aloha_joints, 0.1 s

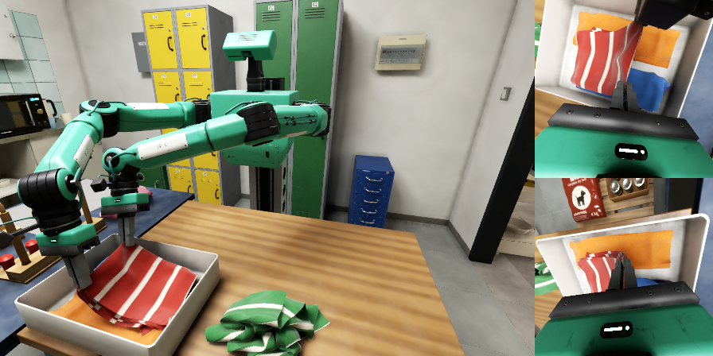R joints 97 23 -112 60 -68 63 31, 788 -158 108, 14 22 -97, 3 -97 -22, 4. L joints 98 -14 -110 64 80 -82 82, 659 -159 119, 40 22 -89, 9 -98 -20, 4. Torso joints 595. Base. Camera 1081 338 516, -89 -25 -38, -27 96 0
[1.708, -0.242, -1.913, 1.111, 1.391, -1.426, 1.436, 0.04, 1.690, 0.402, -1.952, 1.048, -1.185, 1.099, 0.542, 0.04, 0.595, 0.000, 0.000, 0.000]

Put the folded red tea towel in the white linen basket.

[1.685, -0.305, -1.946, 1.025, 1.407, -1.427, 1.419, 0.02, 1.659, 0.430, -1.941, 1.042, -1.175, 1.078, 0.504, 0.04, 0.595, 0.000, 0.000, 0.000]
